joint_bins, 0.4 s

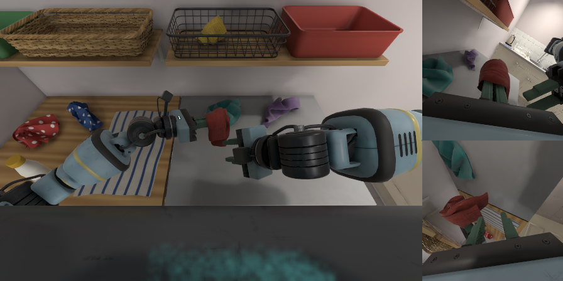R joints 97 43 -96 142 40 -65 -2, 371 -50 197, 49 48 -73, -76 -18 -62, 36. L joints 53 35 -53 111 -97 26 164, 475 -9 208, 34 -93 -16, -89 -37 26, 4. Torso joints 485. Base. Head 0 54. Camera 128 0 578, 59 0 -81, 0 -100 0

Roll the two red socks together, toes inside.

127 128 128 128 127 128 128 84 128 128 128 128 128 128 128 0 128 128 128 128 128 128
